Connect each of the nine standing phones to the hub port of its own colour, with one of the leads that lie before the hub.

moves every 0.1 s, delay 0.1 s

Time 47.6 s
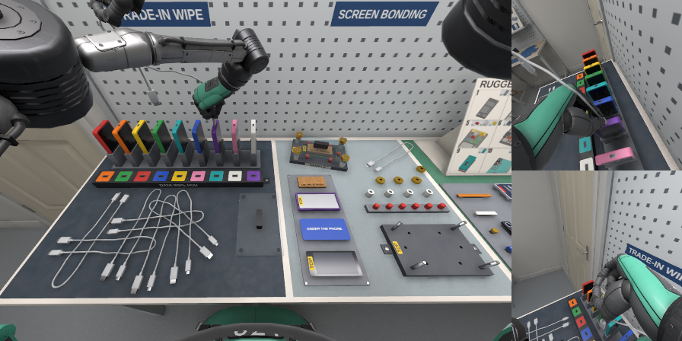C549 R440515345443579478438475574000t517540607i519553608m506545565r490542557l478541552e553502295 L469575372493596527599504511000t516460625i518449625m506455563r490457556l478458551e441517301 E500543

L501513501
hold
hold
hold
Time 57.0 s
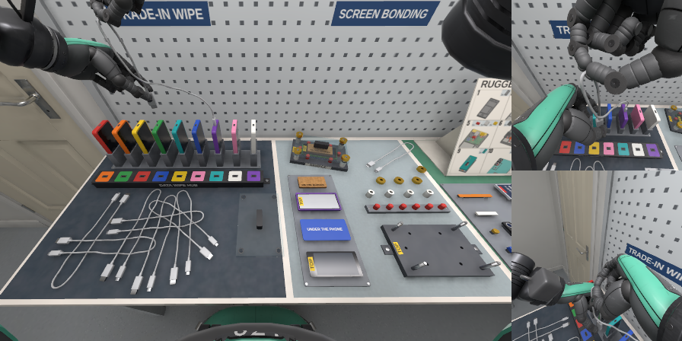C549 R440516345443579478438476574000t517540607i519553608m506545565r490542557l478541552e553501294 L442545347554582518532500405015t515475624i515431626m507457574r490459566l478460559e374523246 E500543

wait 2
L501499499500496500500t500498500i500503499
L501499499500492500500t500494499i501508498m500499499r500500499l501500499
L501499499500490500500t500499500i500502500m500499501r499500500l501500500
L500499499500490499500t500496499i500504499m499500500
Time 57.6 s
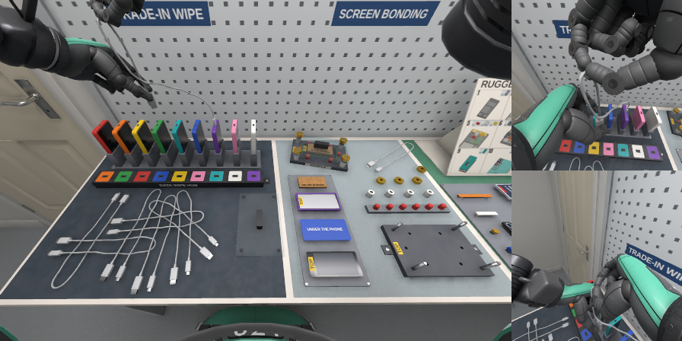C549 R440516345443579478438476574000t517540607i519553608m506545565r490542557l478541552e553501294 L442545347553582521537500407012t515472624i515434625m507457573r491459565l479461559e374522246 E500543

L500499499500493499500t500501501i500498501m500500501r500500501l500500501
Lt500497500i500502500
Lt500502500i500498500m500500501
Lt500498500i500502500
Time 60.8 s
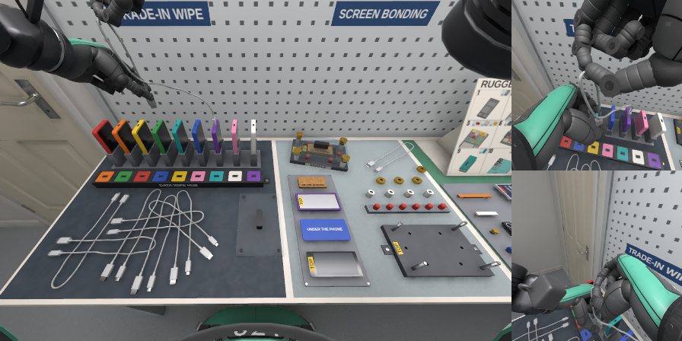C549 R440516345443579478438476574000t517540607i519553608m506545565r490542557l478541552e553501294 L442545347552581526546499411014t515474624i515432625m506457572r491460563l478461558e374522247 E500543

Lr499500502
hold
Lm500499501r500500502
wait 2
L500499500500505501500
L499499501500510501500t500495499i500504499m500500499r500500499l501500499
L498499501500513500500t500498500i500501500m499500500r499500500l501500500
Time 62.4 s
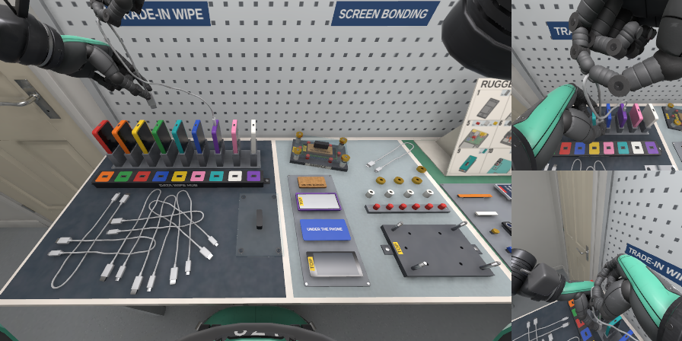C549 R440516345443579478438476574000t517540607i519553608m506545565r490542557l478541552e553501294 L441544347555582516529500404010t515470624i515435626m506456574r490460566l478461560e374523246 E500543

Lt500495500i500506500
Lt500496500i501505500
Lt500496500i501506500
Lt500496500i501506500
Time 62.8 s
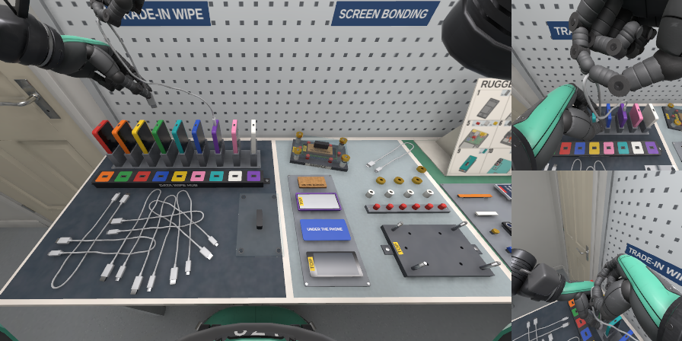C549 R440516345443579478438476574000t517540607i519553608m506545565r490542557l478541552e553501294 L441544347555582516529500404000t515465624i516442626m506456574r490460566l478461560e374523246 E500543

Lt500499500i500503500
Lt500495498i500505497m500500499r500500499l500500499
Lt501490496i501509496m500500497r500500497l501500497
Lt501489496
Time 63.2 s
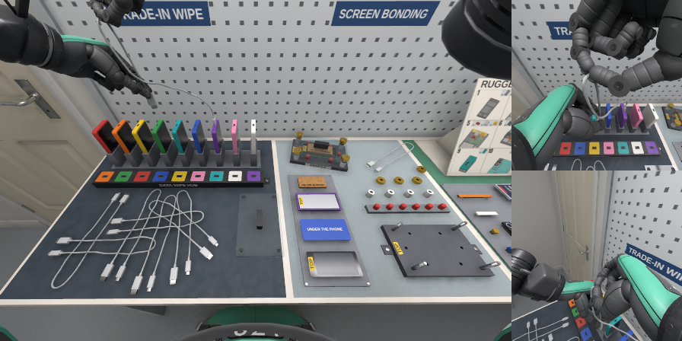C549 R440516345443579478438476574000t517540607i519553608m506545565r490542557l478541552e553501294 L441544347555582516529500404000t515464625i516445626m506456574r490460566l478461560e374523246 E500543

Lt500494498i501505498m500500497r500500497l501499497
Lt500497499i501502499m500500497r500500497l501500497
Lm500500497r500500497l500500498
Li500502500m500500497r500499498l500499498
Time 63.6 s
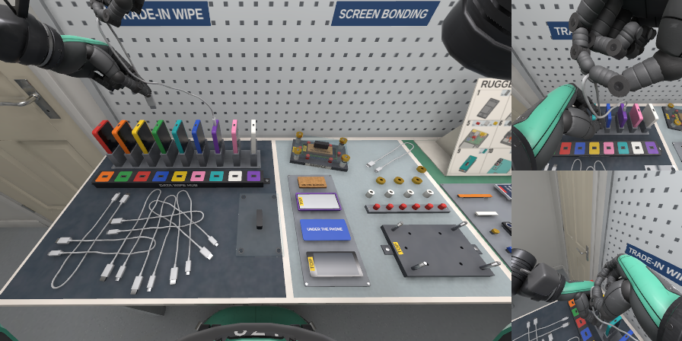C549 R440516345443579478438476574000t517540607i519553608m506545565r490542557l478541552e553501294 L441544347555582516529500404000t516460623i517448624m506456570r490460562l479460556e374523246 E500543

hold
R501501499 L501500499r500499499
R509507498501500500500 L504504499500501500500
R519516496502500501500 L508509498
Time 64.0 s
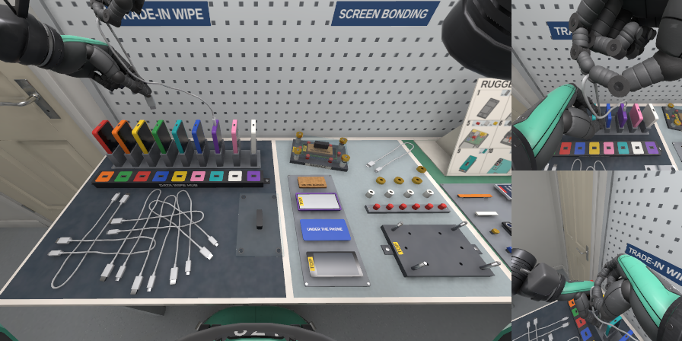C549 R440516345443579478438476574000t517540607i519553608m506545565r490542557l478541552e553502294 L441544347555582516529500404000t516461624i517449625m506456567r490459560l479459554e374523246 E500543

R528525495502499501500e535505500 L514515497500502500500
R533531494502499501500e539508499 L518520496
R536536493502499501500e541512498 L521524495500502501500
R537540492502499501500e541516497 L522526494500502500500
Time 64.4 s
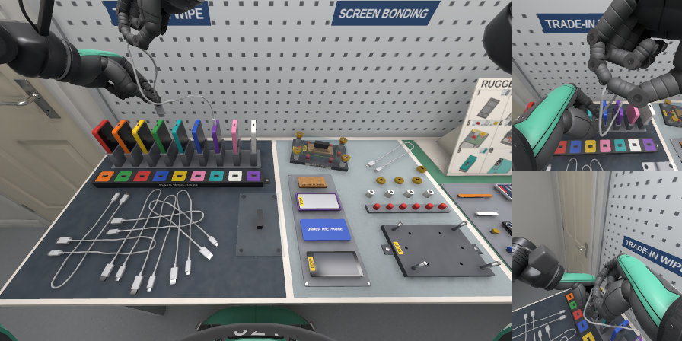C549 R449525343442579480438473573000t517540607i519553608m506545565r490542557l478541552e566503294 L446550346556582515527500404000t515461624i517448625m506456567r490459560l479459554e374523247 E500543

R538544493502498501500e540519495 L523527494499503500500
R537544494503498501500e538523494 L523527495
R536545495503499501500 L524526496500502500500
R536544495502499501500 L524527496500502500500
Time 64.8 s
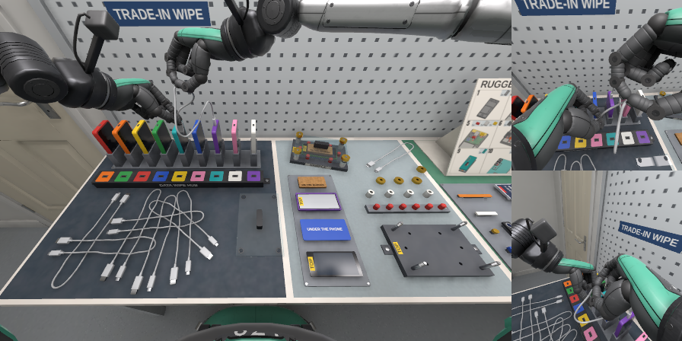C549 R465542340441578482437469571000t517540607i519553608m506545565r490542557l478541552e583511292 L455561344556582512523499403000t515461624i517448625m506456567r490459560l479459554e375523251 E500543

R537543496502499501500 L525526497500503501500e508496519
R537540497502499501500 L525526498500503501500e510493521
R538537499503499501500 L526524500500503500500e511496523
R538536500503499501500 L526524500499502500500e513499525
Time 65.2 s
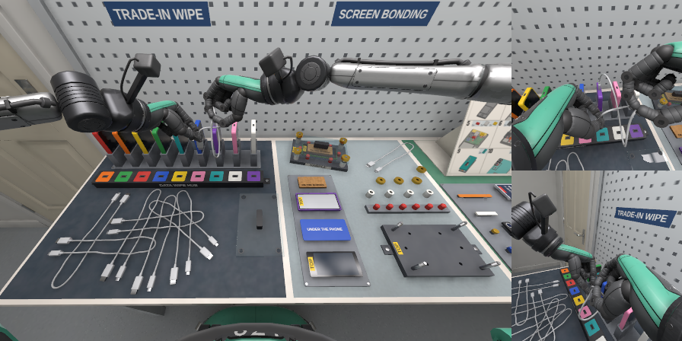C549 R479560338440578484437466569000t517540607i519553608m506545565r490542557l478541552e596523288 L465572343555583511520499402000t515461624i517448625m506456567r490459560l479459554e378521258 E500543

R537535501502499501500 L527523502499502500500
R536536502501499501500 L527524502500502500500
R536533504502499501500 L527523503500503500500
R535533504502499500500e514526480 L527523504500503500500
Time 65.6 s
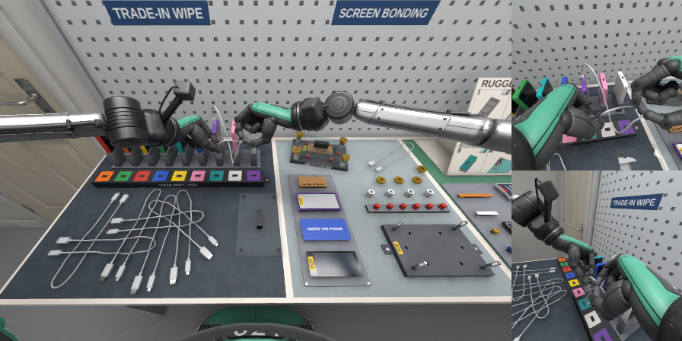C549 R494574338438577485436462567000t517540607i519553608m506545565r490542557l478541552e606538280 L476582343556583508517498401000t515461624i517448625m506456567r490459560l479459554e384521269 E500543

R533532504502499500500e511521482 L528522504500503501500
R531531504502499501500e509519483 L527522504500502501500
R528530504 L524522504
R524527505 L520521505500501500500
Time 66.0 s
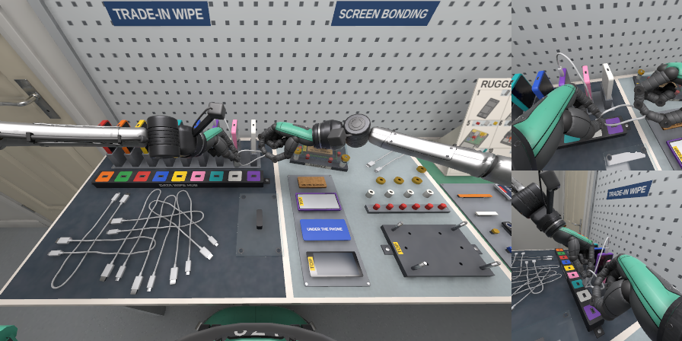C549 R508588340438577487436460565000t517540607i519553608m506545565r490542557l478541552e611548272 L488591345555583505513498401000t515461624i517448625m506456567r490459560l479459554e392524279 E500543

R518523505501500500500 L516518505
R513519505 L511515504
R509514503501500500500 L508511503
R506510502 L505507502e506502505
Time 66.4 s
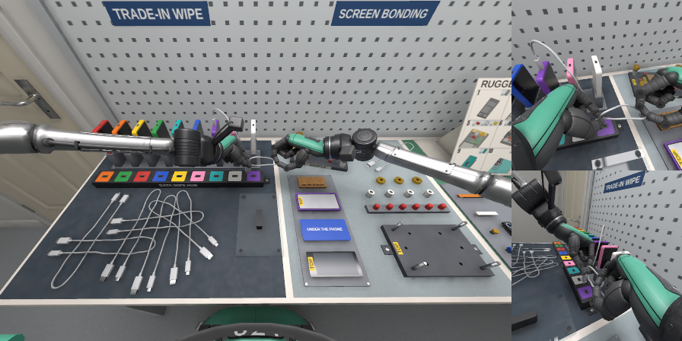C549 R516597341437577487436459565000t517540607i519553608m506545565r490542557l478541552e612554269 L495599346555583504512498401000t515461624i517448625m506456567r490459560l479459554e398529285 E500543

R503505501 L503504501
hold
hold
L499499500
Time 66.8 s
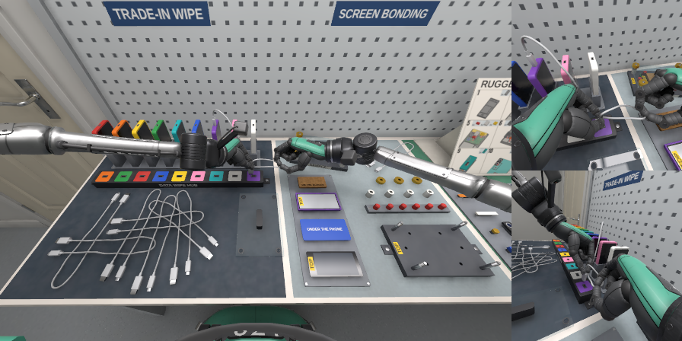C549 R518600342437577488436458564000t517540607i519553608m506545565r490542557l478541552e612556268 L497601347555583505512498401000t515461624i517448625m506456567r490459560l479459554e400530287 E500543

hold
hold
hold
L499499500
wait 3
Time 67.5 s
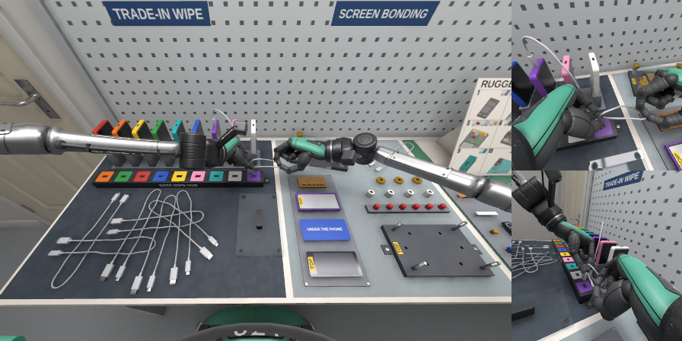C549 R518600342437577488436458564000t517540607i519553608m506545565r490542557l478541552e612556268 L496601347555583505512498401000t515461624i517448625m506456567r490459560l479459554e400530287 E500543

R500499499500501500500 L502501500500502498500
R500499498500502500500 L504502500500503496500
R500500498500503500500 L504502501500504495500
R499500498500503500500 L504502501501504495500
R499500497500503500500 L503503501
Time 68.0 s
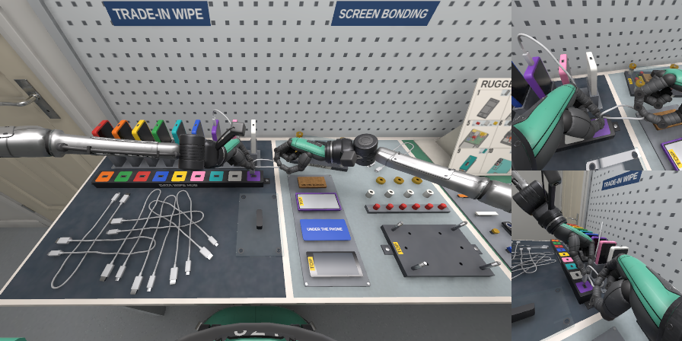C549 R518600342437577489437458566000t517540607i519553608m506545565r490542557l478541552e612555267 L497602347559581503508497400000t515461624i517448625m506456567r490459560l479459554e399531286 E500543

L502504500
R500499498500502500500 L501502500500501499500
hold
hold
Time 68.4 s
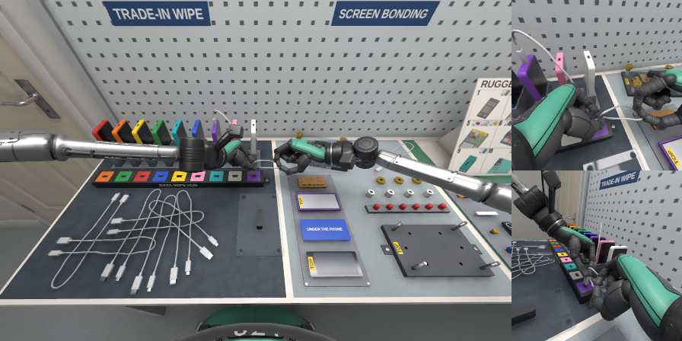C549 R518600341437577491440458568000t517540607i519553608m506545565r490542557l478541552e613555266 L498603347561579502505498400000t515461624i517448625m506456567r490459560l479459554e399533286 E500543

hold
L499499500500501500500
L499499501
L499500501500501500500
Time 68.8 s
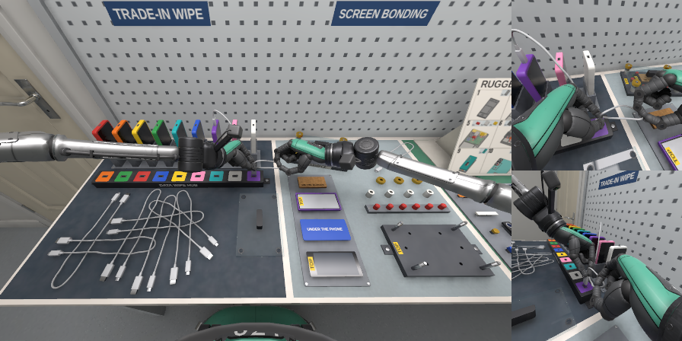C549 R518600341437577492440458568000t517540607i519553608m506545565r490542557l478541552e613554266 L498603347562579501504498400000t515461624i517448625m506456567r490459560l479459554e399533286 E500543

L500502500
L500503500
L500503500
hold
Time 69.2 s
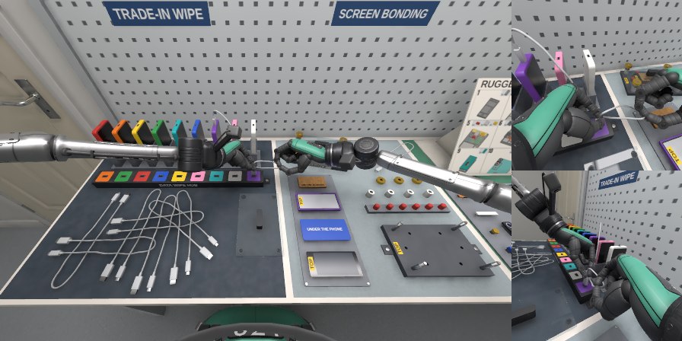C549 R518600341437577492440458568000t517540607i519553608m506545565r490542557l478541552e613554266 L498604348562579501503498400000t515461624i517448625m506456567r490459560l479459554e399533286 E500543

L500501499
Lt500495499i500503499m500500499r499499499
Lt500496499
L500501500t500493498i501505498
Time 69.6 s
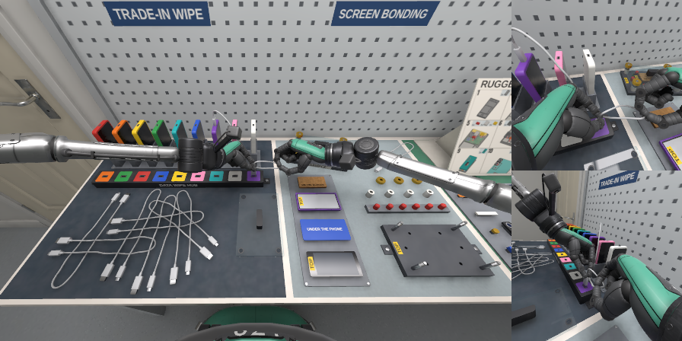C549 R518600341437577492440458568000t517540607i519553608m506545565r490542557l478541552e613554266 L498604348562579501504498400000t515461624i517448625m506456567r490459559l479459554e399534286 E500543

L499503499t501490497i502509497m500499498r500499498l500499499
L498506499t501488496i502511496l500499498
L498508499t501487495i502512495m500499498r500499498
L499509499t501486495i502512495m500500498r500499498
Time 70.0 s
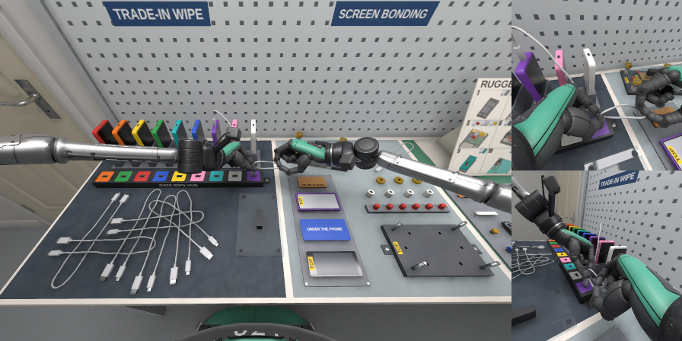C549 R518600341437577492440458568000t517540607i519553608m506545565r490542557l478541552e613555266 L498605348562578501503498400000t516460624i518450624m506455565r490458558l478458552e399534286 E500543

L499511499l500500499
L499512499m500500499
L498513499499500501500
L498515499t499487495i499511495
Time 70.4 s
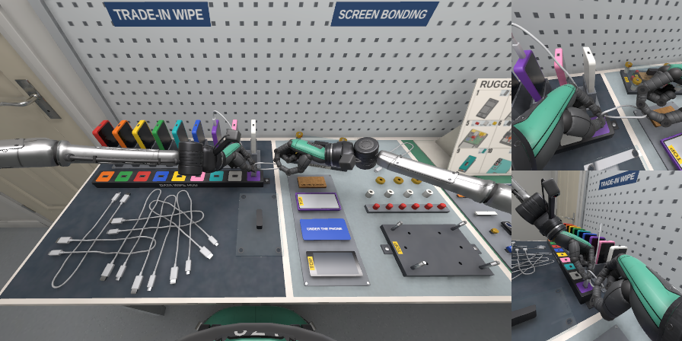C549 R518600341437577492440458568000t517540607i519553608m506545565r490542557l478541552e613555267 L498606348562578501503499400000t518460624i520450625m506455563r490457556l478458551e399536286 E500543

Lt498493498i498505498m500500501
Lt499494498i499504498m500501502r500501502l501501502
hold
Lt500491497i500505498m500500502r500501502
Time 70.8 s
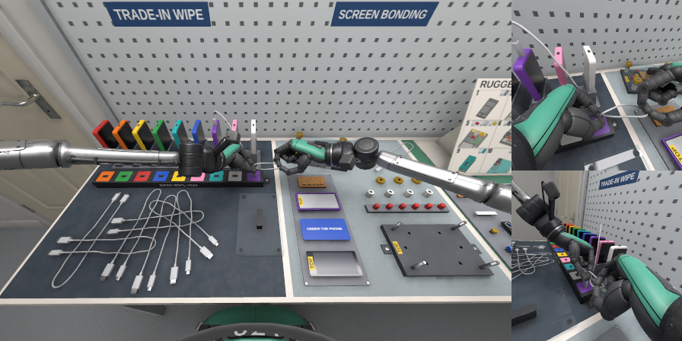C549 R518600341437577492440458568000t517540607i519553608m506545565r490542557l478541552e613555267 L498606348562578501503499400000t516461624i518450624m506456564r490458557l478459552e399536286 E500543

L499511499t500490497i500507498
L500506499t500489497i501508497m500499500r500500499
L500501499t500490497i501507497m500500499r500499499l500499499e502493502
Rt500502498i500499499m500500502r500500502l501500501 L500500500t500494498i500502499m500501501r500500501l500500501
Rt500495499i499506499m500501504l501499504 Lt499504499i498493500m500501505l500500503
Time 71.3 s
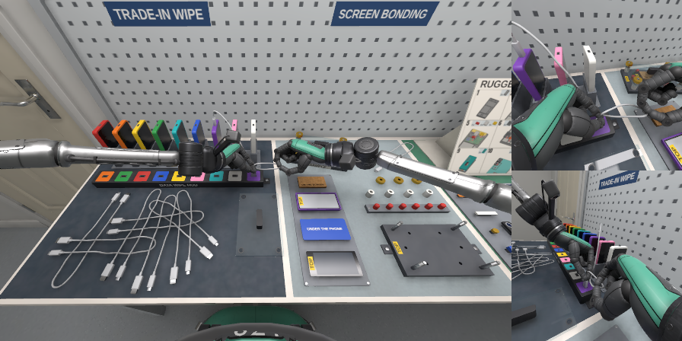C549 R518600341437577492440458568000t517540607i519553608m506545565r490542557l478541552e613555266 L498606347562578501503498400000t516460624i518450625m506455565r490458558l479459553e399535286 E500543

Rt501490500i499511500m500499505r500500505l501497505 Lt499510500i498487501m500501508r500502506l500501503
Rt501489501i499511500m500500504r500499503l500499505 Lt500511501i498485501r500501504l501502504
Rt500493501i499506500r500499502l500499504 Lt500508501i498487501r500500504l501502503
Rt500498499m500499505r500500502l500500502 L500500500t500503500i499495500m500500502r500500502l501501503
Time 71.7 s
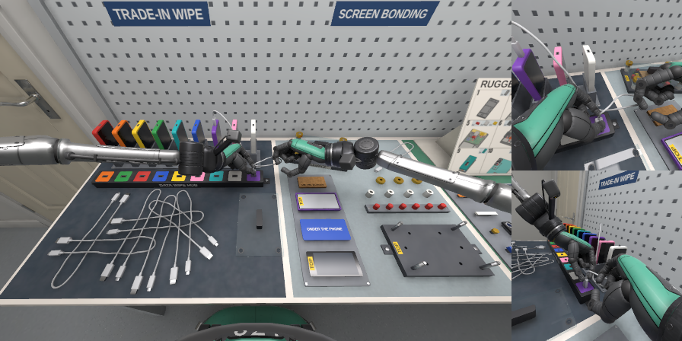C549 R518600341437577492440458568007t518532607i518563608m506544570r490541562l479539557e613554266 L498606347562579500503498400005t515468624i516439625m506457573r490460563l478460556e399534287 E500543

Rr500500502 Li500499500r500500502l500500502
Rt500499499i500501500m500500502r500500502 L500499499t500503500i500499500r500500502
R502495498m500500501r500500502 L495496499t500505500i500497500
R505489497 L489492499t500504500
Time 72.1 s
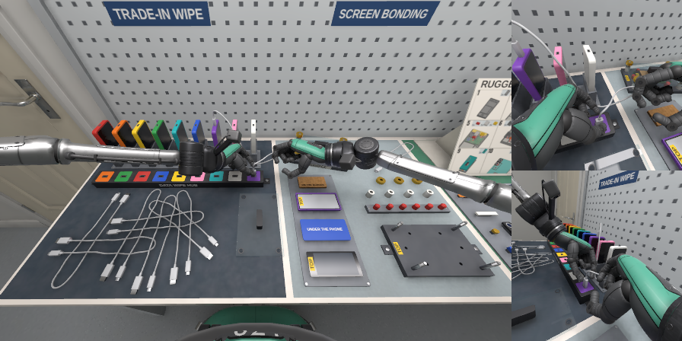C549 R518600341437577492440458568010t518529606i518565608m507543574r490541564l479539559e613554266 L498606347562579500503498400011t515471624i515434625m506457574r490459565l479461559e399534286 E500543

R508480494r500499501 L482487497t500504500i500496500
R511474493r500499501 L478482496
R516467496500501499500 L478472493t500504500i500495500
R521463502500503497500e511475490 L479463491i500497500e482473479
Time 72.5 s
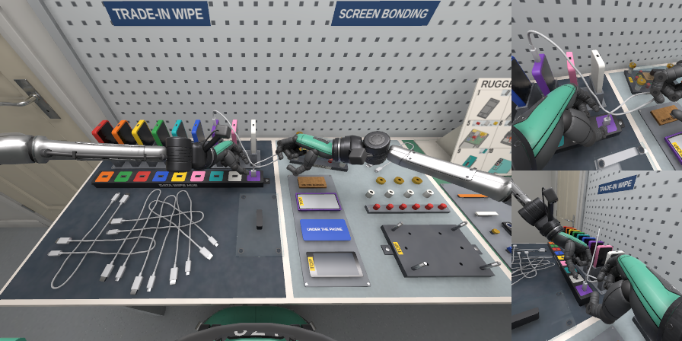C549 R521593339437577492440458568011t518528606i518565608m507543574r490540566l479539559e616551263 L491602346561579500503498400018t515476624i515430625m506457574r490459566l479461559e394531282 E500543

R526460510499505495500 L481456489t500504500i500496500e483470477
R529461516498507493500 L481453488499498501500t500503500
R531464521498508492500t500502499i500497499m500500499r500500499 L476457487498493504500e482485471
R533469524498509491500t500501500i500499500m500501500r499500500 L470465488498489507500e482494471
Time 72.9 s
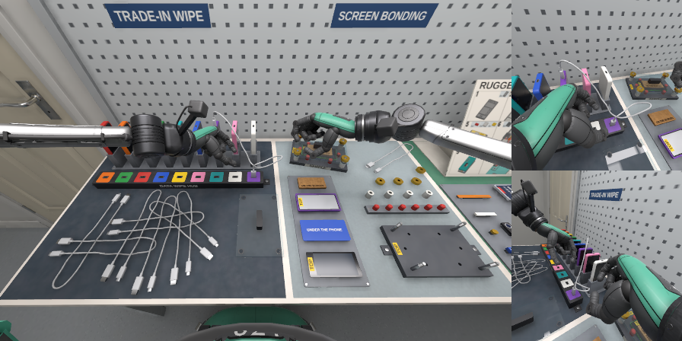C549 R531579343441581495442463573011t518528606i518565608m507543574r490540566l479539559e620541260 L483586343561579501505498400024t515481624i515425625m506457574r490459566l479461559e387521273 E500543

R537478527497510489500t500502500i500498500m500500499r500500499 L466474489497486509500
R540485529497511489500t500500501i500500501m500500501r500500501 L465479491497485509500
R541493530497512489500 L465483491496484509500
R542497531498512488500 L465484492496484510500
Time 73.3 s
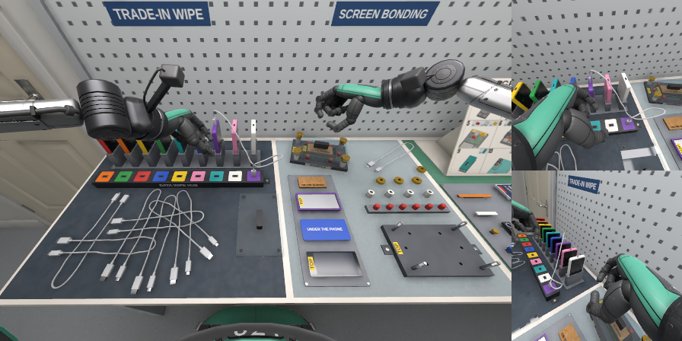C549 R546568353453588499449474582009t518530606i518564608m507543574r490540566l479539559e621535260 L470573338552585509523496403025t515481624i515425625m506457574r490459566l479461559e380518262 E500543

R542499531498512488500 L464484492497484510500
R542499530498512488500 L464484492497484510500
R542500530498512488500e492490514 L466485493497484510500e498493491
R541500531498511488500 L469486494497485509500
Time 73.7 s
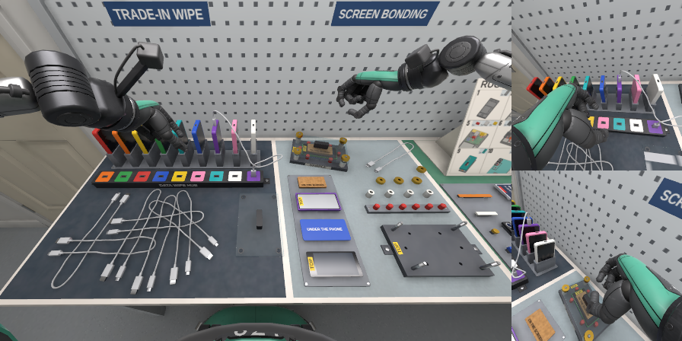C549 R564568365467595502460484590009t518530607i518564608m507543575r490540566l479539559e619533264 L454567335538591515544496410026t515481624i515425625m506457574r490459566l479461559e377518255 E500543

R541499531498511488500 L473488495497487508500
R541500531497512488500 L478490496498490506500
R539500529498511488500 L484492497498493505500
R536501527498510489500 L489495498499495503500
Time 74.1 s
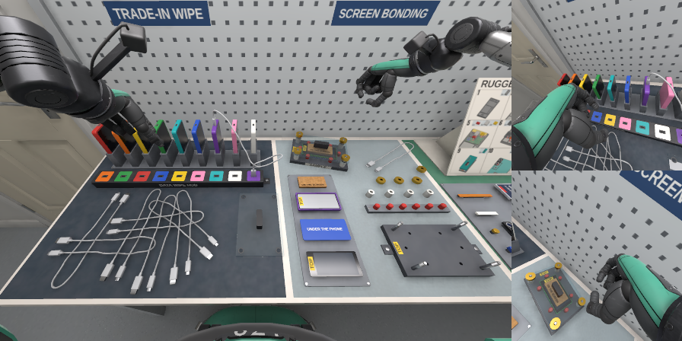C549 R582567377484599502473493596009t518530607i518564608m507543575r490540566l479539559e614529271 L443562333525595518560499420026t515481624i515425625m506457574r490459566l479461559e377517252 E500543

R530500523498509491500 L494497499499497502500
R524500519499507493500
R518501514500505494500
R513501509500504496500
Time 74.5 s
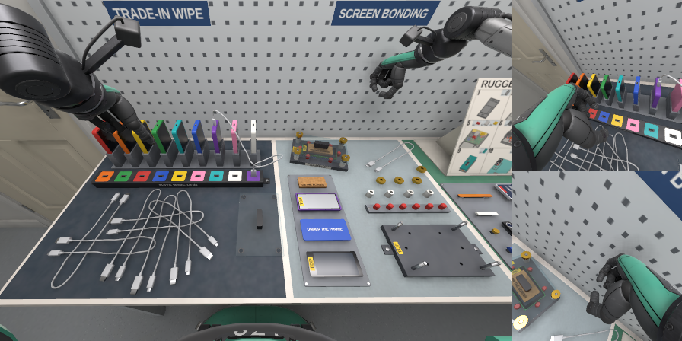C549 R595567386496600500485499599009t518530607i518564608m507543575r490540566l479539559e607527279 L440561332521596517564500423026t515481624i515425625m506457574r490459566l479461559e377516252 E500543

R506500505500502498500
hold
hold
hold
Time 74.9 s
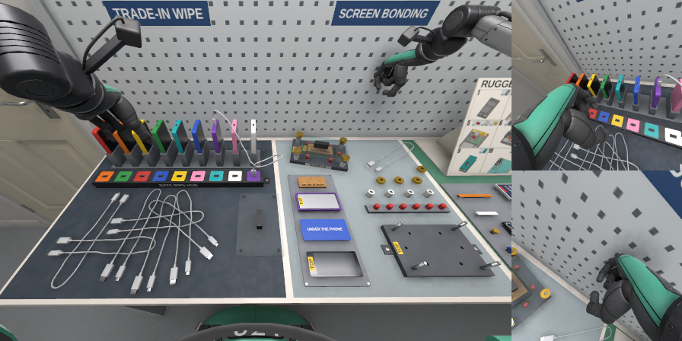C549 R599568389499600500489500599009t518530607i518564608m507543575r490540566l479539559e604527282 L440561332521596517564500423026t515481624i515425625m506457574r490459566l479461559e377516252 E500543

B500497500
B499489500
B498476500
B498464500
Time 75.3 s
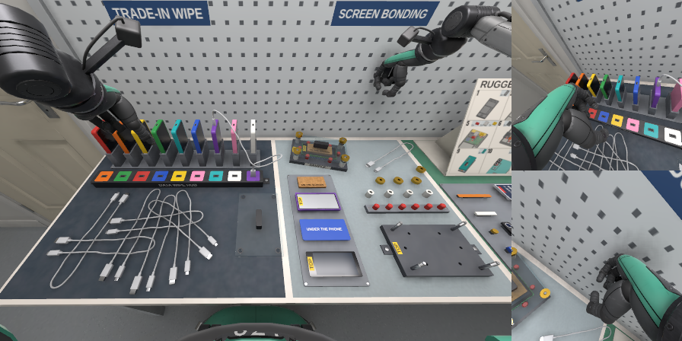C549 R599567389500600500488500599009t518530607i518564608m507543575r490540566l479539559e605527282 L440561332522596517564499423026t515481624i515425625m506457574r490459566l479461559e378516252 E500543

B497455500
B497450500
B496448501
B497451501
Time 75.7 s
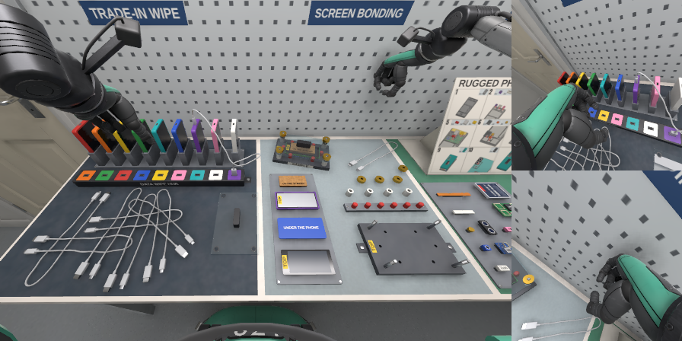C549 R599568389500600500488500599009t518530607i518564608m507543575r490540566l479539559e604527282 L440561332521596517564500423026t515481624i515425625m506457574r490459566l479461559e376516252 E500543

B497457501
B497466500
B498477500
hold
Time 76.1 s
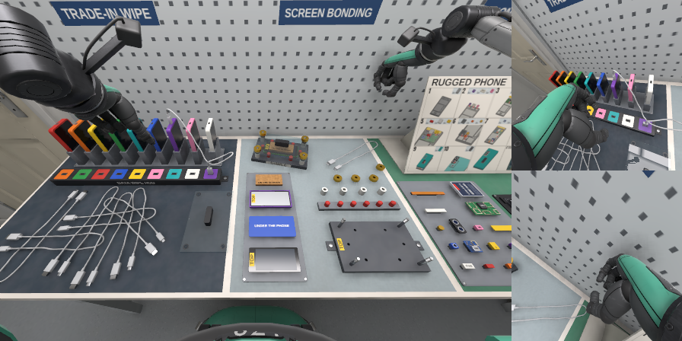C549 R599568389499600500488500599009t518530607i518564608m507543575r490540566l479539559e603527282 L440560332521596517564500423026t515481624i515425625m506457574r490459566l479461559e376516252 E500543

hold
hold
hold
hold
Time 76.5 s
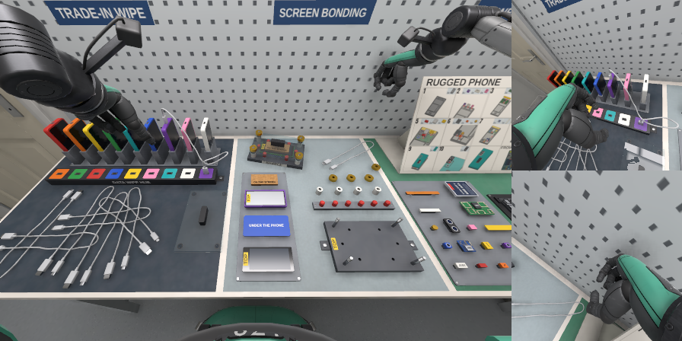C549 R599568389500600500488500599009t518530607i518564608m507543575r490540566l479539559e605527282 L440561332521596517564500423026t515481624i515425625m506457574r490459566l479461559e377516252 E500543

hold
hold
hold
hold
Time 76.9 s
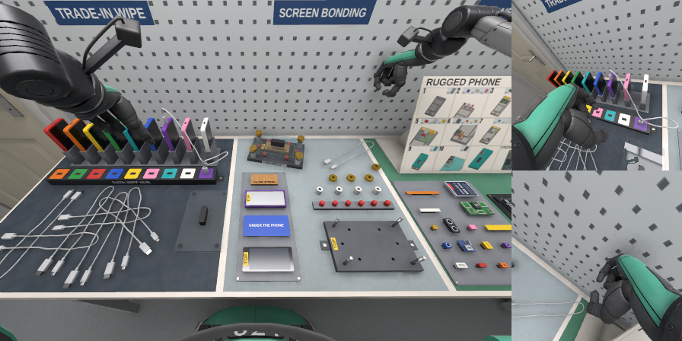C549 R599568389499600500488500599009t518530607i518564608m507543575r490540566l479539559e604527282 L440560332521596517564500423026t515481624i515425625m506457574r490459566l479461559e376516252 E500543

hold
hold
R501509500
R501519500
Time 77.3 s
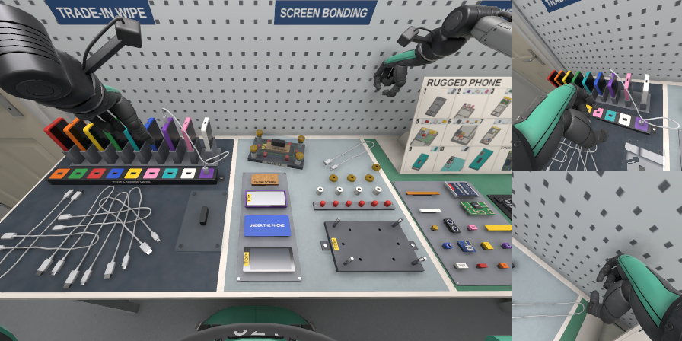C549 R599568389500600500488500599009t518530607i518564608m507543575r490540566l479539559e604527282 L440561332521596517564500423026t515481624i515425625m506457574r490459566l479461559e377516252 E500543

R500532499
R500539499
R500544500
R500544500
